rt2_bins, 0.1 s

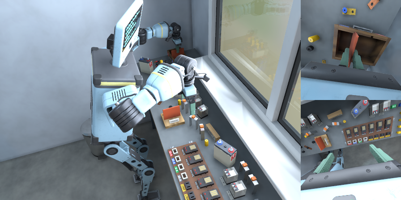R 329 -375 388, 0 0 -100, 0 -100 0, 110. L 564 579 101, 0 1 -100, 0 100 1, 13. Base. Camera 97 -1125 1113, 7 76 -65, 96 -22 -15

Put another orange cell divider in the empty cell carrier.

0 128 128 128 128 128 128 0 128 128 131 128 128 128 225 128 128 128
